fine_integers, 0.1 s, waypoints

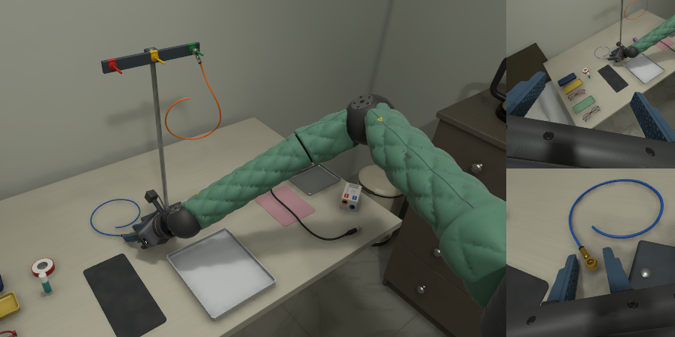R 854 -606 778, 81 -15 -57, -19 -98 0, 32. L 709 31 1410, 34 -78 -52, -92 -17 -36, 110. Camera 399 131 1616, 14 -79 -59, -98 -21 5
85425,-60557,77825,26957,-2578,14166,3220,70916,3092,141034,17298,-17613,12992,11000

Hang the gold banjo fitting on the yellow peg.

85462,-60574,77617,26959,-2586,14169,3220,70924,3098,141024,17287,-17606,13009,11000
